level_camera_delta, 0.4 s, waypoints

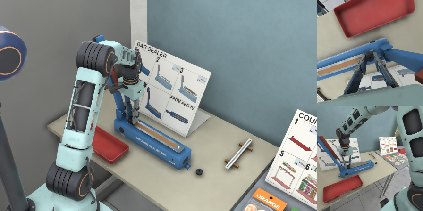R -96 1044 1242, 0 100 0, -71 0 71, 25. Base. Camera 1143, 1 62 78, 100 -1 0

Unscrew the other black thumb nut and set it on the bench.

R500499501501398501490 B500500500
